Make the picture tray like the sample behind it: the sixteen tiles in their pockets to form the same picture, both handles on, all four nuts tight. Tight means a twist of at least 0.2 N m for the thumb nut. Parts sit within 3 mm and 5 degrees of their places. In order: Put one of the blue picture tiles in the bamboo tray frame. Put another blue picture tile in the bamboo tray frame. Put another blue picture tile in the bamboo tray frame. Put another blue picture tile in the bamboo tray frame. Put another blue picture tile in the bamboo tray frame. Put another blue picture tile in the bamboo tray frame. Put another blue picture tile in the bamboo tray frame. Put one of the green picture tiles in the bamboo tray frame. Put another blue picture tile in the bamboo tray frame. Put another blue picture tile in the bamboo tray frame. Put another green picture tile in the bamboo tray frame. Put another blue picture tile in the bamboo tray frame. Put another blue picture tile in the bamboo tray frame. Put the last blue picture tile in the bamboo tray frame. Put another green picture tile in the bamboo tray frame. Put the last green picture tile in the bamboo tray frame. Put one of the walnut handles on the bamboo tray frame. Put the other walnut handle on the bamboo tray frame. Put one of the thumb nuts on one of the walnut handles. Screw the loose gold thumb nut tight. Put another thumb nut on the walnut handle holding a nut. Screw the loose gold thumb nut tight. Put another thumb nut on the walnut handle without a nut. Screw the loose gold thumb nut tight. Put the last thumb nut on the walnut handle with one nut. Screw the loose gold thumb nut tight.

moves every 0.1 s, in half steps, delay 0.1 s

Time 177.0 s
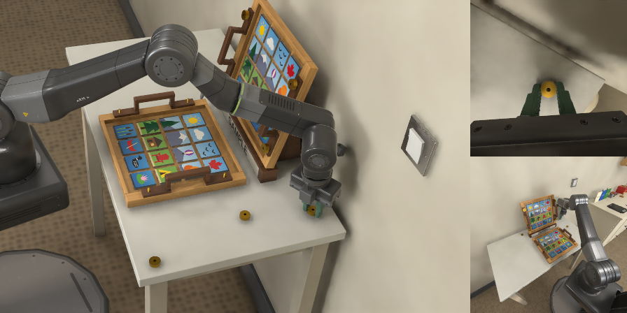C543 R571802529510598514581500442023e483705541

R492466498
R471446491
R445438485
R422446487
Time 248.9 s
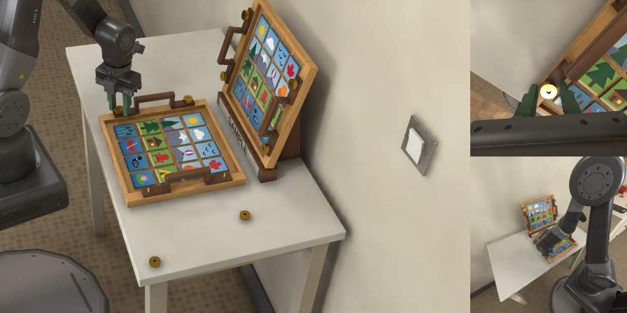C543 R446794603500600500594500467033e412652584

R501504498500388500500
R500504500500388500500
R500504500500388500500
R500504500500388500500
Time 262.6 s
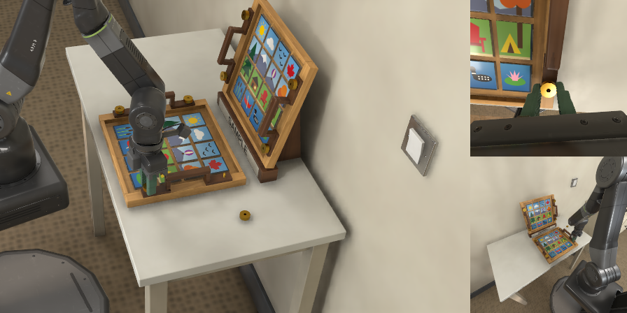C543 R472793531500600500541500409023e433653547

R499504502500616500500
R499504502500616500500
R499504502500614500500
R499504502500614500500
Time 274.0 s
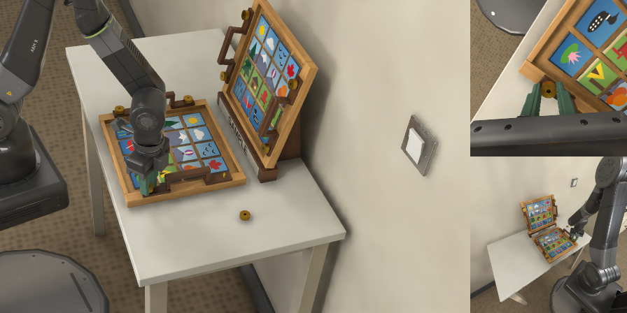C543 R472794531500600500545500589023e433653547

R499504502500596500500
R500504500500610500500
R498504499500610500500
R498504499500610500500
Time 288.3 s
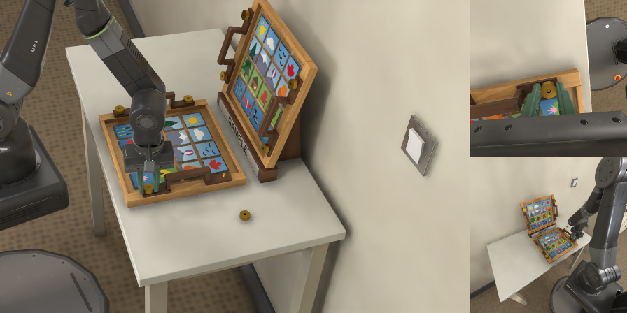C543 R472794531500600500401500488023e434653547

R500504500500566500500
R498504499500524500500
hold
hold
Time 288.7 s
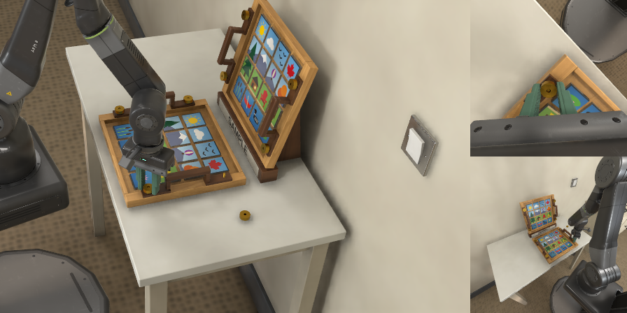C543 R472794531500600500407500537025e434653547

R498504499500500500515
R498504499500500500508
hold
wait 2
R500504500
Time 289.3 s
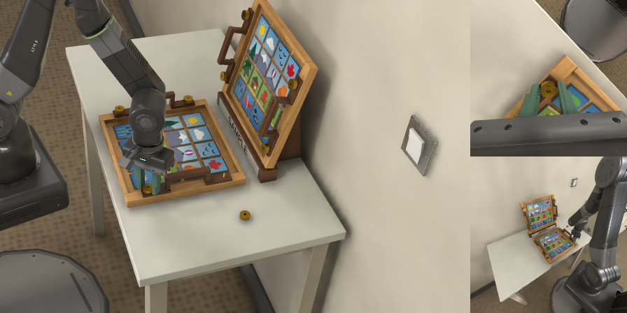C543 R472794531500600500407500537033e434653546

R499500502
R499494502
R500490500500492500509
R504486495500480500500
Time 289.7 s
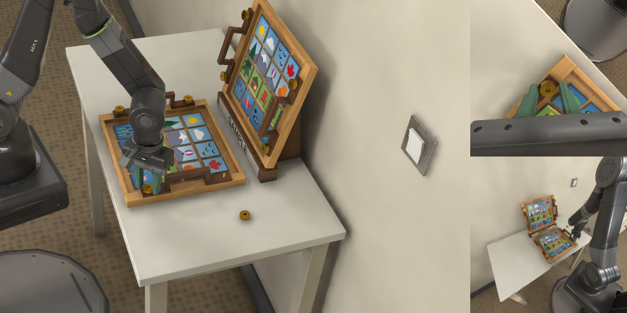C543 R472793531500600500407500537033e433653547

R511486490500464500500
R523490484500444500500
R534494480500430500500
R542496482500424500500
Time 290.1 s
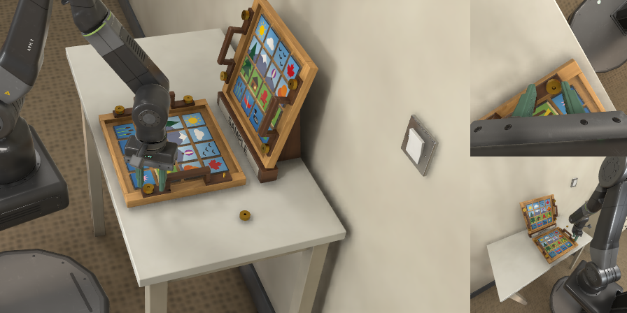C543 R475790529500600500401500510042e431652545

R548496487500424500500
R549498490498424499500
R551502491498424499500
R552504494500424500500
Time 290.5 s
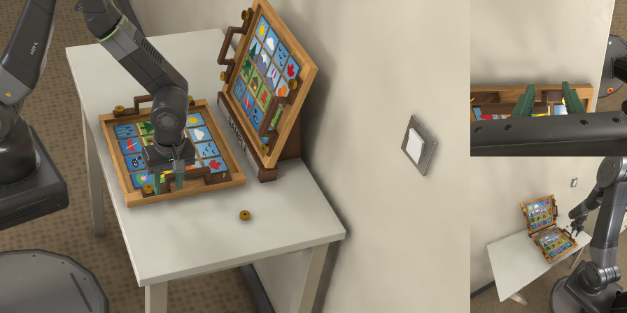C543 R485788526500600500412500453042e435654544

R551504495500422500500
R551502495500422500500
R550504497500424500500
R552504498501424498500
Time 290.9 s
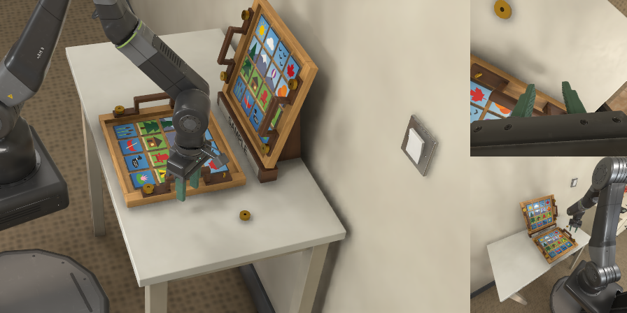C543 R497788524500600500453500412042e442658543

R552504498501424498500
R550504497500424500500
R550504497500424500500
R550504497500424500500
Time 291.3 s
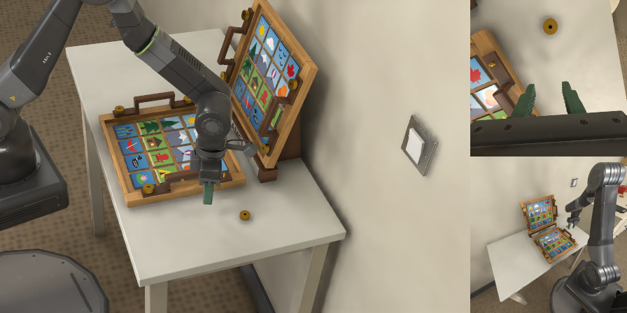C543 R508788524500600500510500401042e448662543

R551506495498424499500
R551510495499422497500
R548514496501422498500
R544516496500424500500
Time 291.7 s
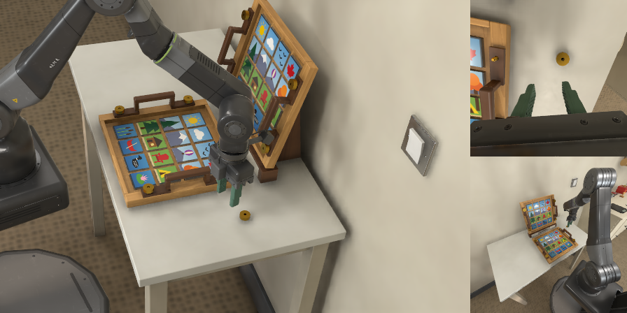C543 R520789523500600500564500423042e455668542

R537520497500424500500
R528522498500424500500
R519522498501426498500
R507522499501430498500
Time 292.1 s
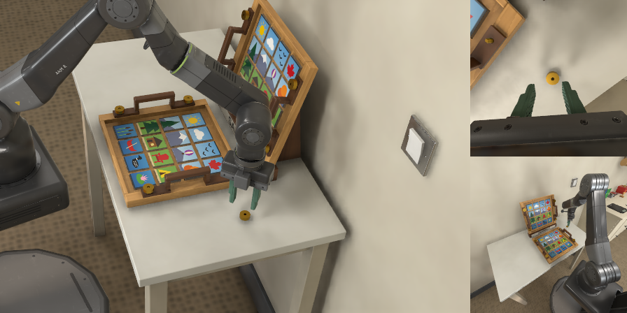C543 R529792522500600500596500472042e461674542

R501520498500444500500
R498518499500466500500
R498514499499484497500
R497506501498494499500
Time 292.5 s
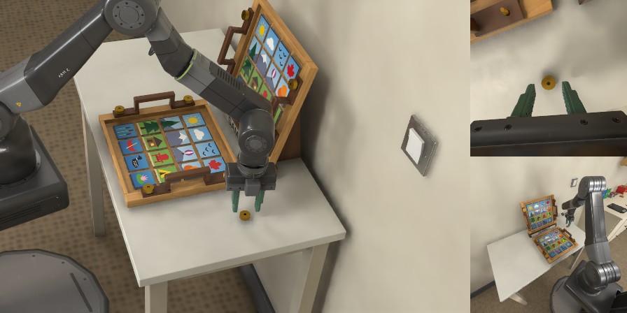C543 R530796522500600500599500514042e464676542

R499502502500498500500
hold
hold
hold
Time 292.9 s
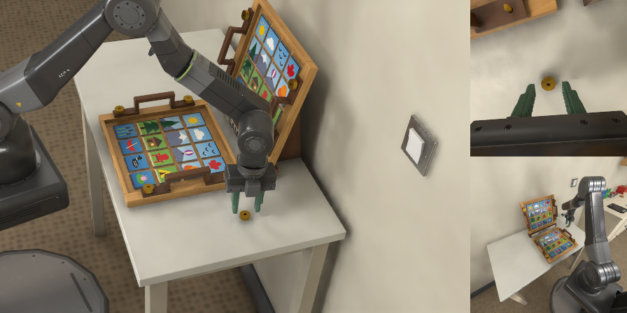C543 R530797522500600500599500517042e464676542

R498522499
R498538499
R497532501
R497518501
hold
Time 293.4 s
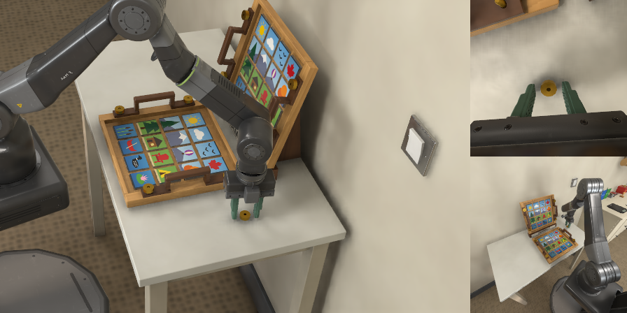C543 R530802522500600500599500517042e466679541

hold
R500502500500500500472
hold
R497504501
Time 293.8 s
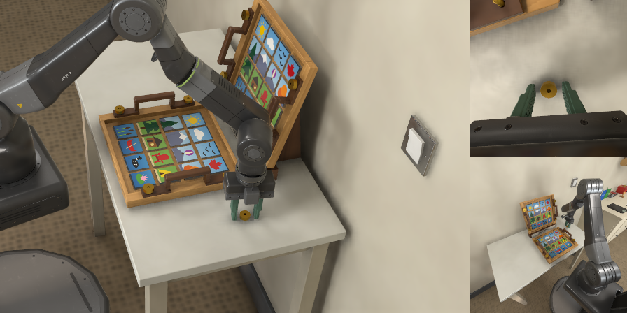C543 R530802522500600500599500517042e467679541

R497504501
hold
hold
hold
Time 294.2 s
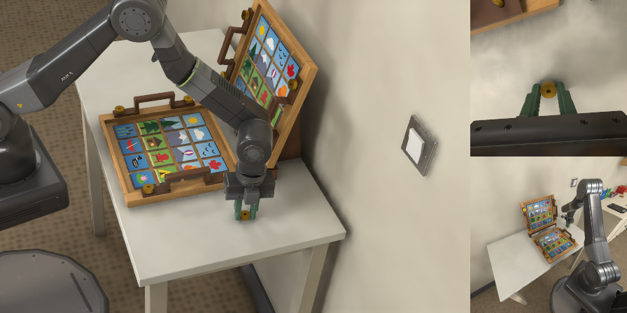C543 R530803522500600500599500517025e467679541

hold
R497494501
R497480501500498500500
R490464502500488500500
R480452506500474500500
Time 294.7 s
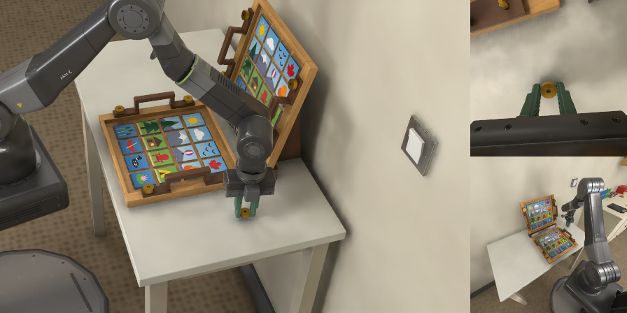C543 R530799522500600500598500518025e466678542

R461450517500454500500
R449458529500436500500
R453472548500428500500
R467486566500426500500
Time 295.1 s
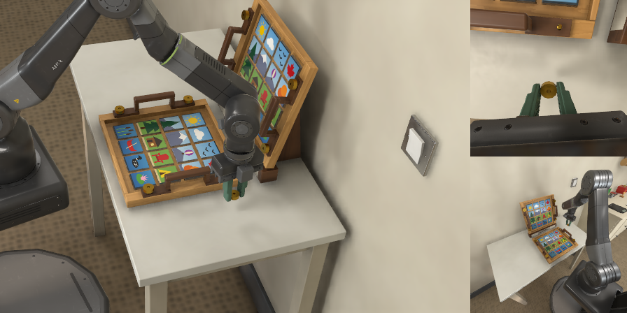C543 R521789527500600500583500555025e456669544

R484496576500424500500
R494502574502426501500
R494504564502430501500
R491506547500436500500
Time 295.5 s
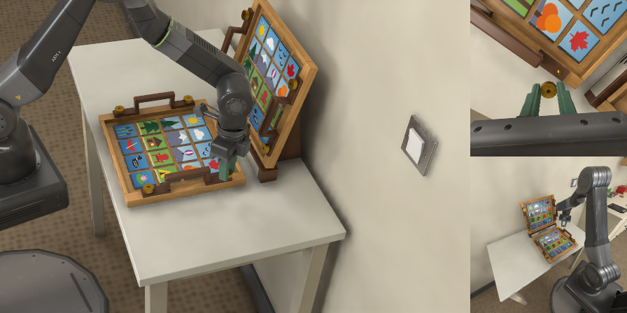C543 R518787543500600500540500592025e452665552

R492512525500456500500
R498518508500476500500
R500514500500490500500
hold
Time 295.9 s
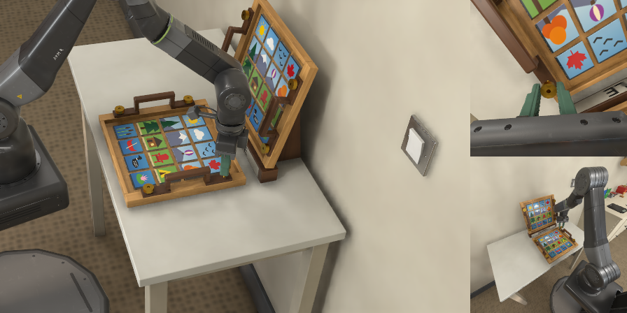C543 R517790548500600500512500599025e452666555

R498504499
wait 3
R497508501
R497514501501498498500
R497516501
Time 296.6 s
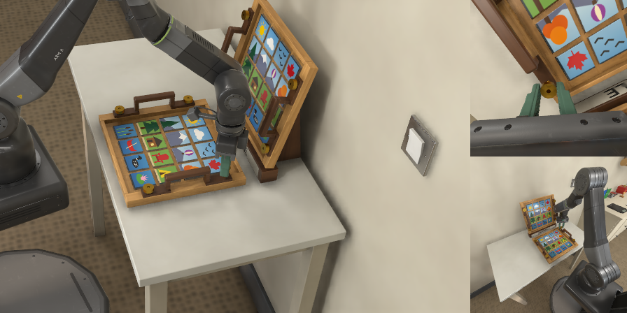C543 R517790548500600500512500599025e452666555

R498514499
R500512500
R500510500
R500508500
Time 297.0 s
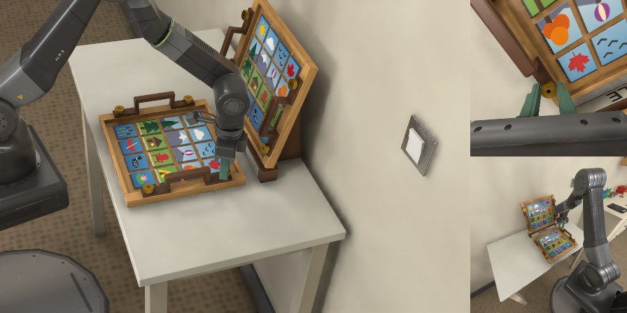C543 R517793548500600500511500599025e454667555

hold
hold
R500504500500550500500
R500504500500598500500
